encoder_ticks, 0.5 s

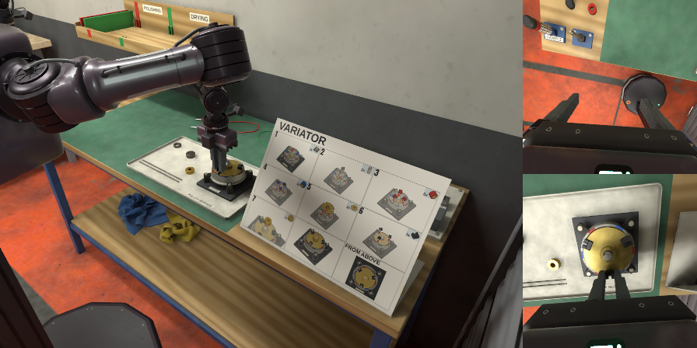R joints 111 53 -127 107 -68 6 -33, 453 -277 88, 0 -1 -100, -11 -99 1, 15. L joints 8 129 -9 113 -74 36 113, 360 453 280, 0 0 -100, 0 -100 0, 110. Torso joints 717. Base. Camera -254 -843 661, 71 43 -56, 52 -86 0
3315,2655,605,3268,1273,2119,1678,15,2141,3517,1947,3339,1211,2453,3331,110,717,0,0,2048

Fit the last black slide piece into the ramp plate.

3301,2654,605,3266,1283,2109,1678,0,2141,3517,1947,3339,1210,2454,3331,110,717,0,0,2048
